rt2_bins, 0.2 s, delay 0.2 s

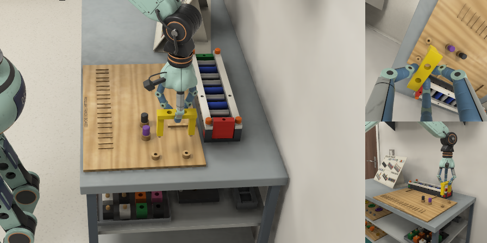R 522 -270 1009, 0 0 -100, -2 100 0, 26, tips 0 -26 147, 15 11 145, -16 10 145. Base. Camera 344 -1460 1951, 13 77 -63, 99 -11 6

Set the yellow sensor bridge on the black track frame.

0 153 161 132 127 128 126 235 128 128 128 124 130 127 131 130 127 128 128 128
